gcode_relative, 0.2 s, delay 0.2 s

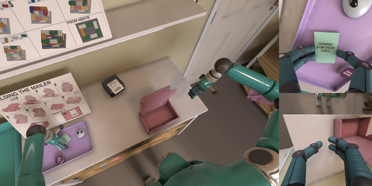R 419 -320 160, -2 35 -94, -2 94 35, 15, tips 0 -17 146, 12 15 146, -12 15 146. L 529 505 10, -1 -1 -100, -88 -47 1, 50, tips 0 36 135, 12 -32 132, -12 -32 132. Base. Camera 185 129 891, 45 -19 -87, -41 -91 -1

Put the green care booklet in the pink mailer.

T1 G91 G1 X0.0 Y0.0 Z0.0 A0.0 B0.0 C0.0 S15.0
T2 G91 G1 X-0.1 Y0.0 Z4.7 A0.0 B0.0 C0.0 S31.1
T2 M100 (thumb) 0.0 -2.2 -2.9
T2 M100 (index) 0.0 2.5 0.1
T2 M100 (middle) 0.0 2.5 0.1
